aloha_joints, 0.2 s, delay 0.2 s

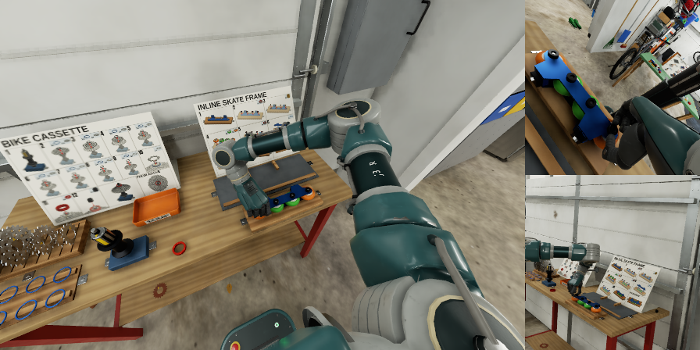R joints 93 34 -113 96 113 -98 -141, 422 -139 48, 0 0 -100, -94 -35 0, 8, tips 17 30 107, 18 63 108, 6 43 74, -10 40 66, -21 40 59. Torso joints 704. Base. Head -23 48. Camera 127 -34 574, 62 -26 -74, -39 -92 0
[1.619, 0.592, -1.966, 1.680, 1.978, -1.703, -2.466, 0.08, 0.017, 0.030, 0.107, 0.018, 0.063, 0.108, 0.006, 0.043, 0.074, -0.010, 0.040, 0.066, -0.021, 0.040, 0.059, 0.704, 0.000, 0.000, 0.000, -0.396, 0.835]

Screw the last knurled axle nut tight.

[1.582, 0.681, -1.916, 1.641, 2.091, -1.601, -2.200, 0.00, 0.018, 0.039, 0.102, 0.020, 0.052, 0.102, 0.006, 0.043, 0.071, -0.010, 0.040, 0.063, -0.021, 0.040, 0.056, 0.704, 0.000, 0.000, 0.000, -0.394, 0.835]
